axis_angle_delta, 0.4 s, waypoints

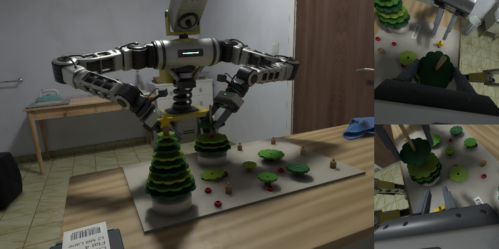R 404 -186 126, 18 68 -71, 97 -25 0, 29. L 400 -57 153, -1 -71 -71, -100 2 0, 82. Base. Camera 1219 -460 377, -91 34 -24, 37 93 -6

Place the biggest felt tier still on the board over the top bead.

right position: 0.0 0.0 0.0
left position: 0.0 0.0 -3.1; rotation: 0.20 0.38 0.90 0.4; gripper: 10.3
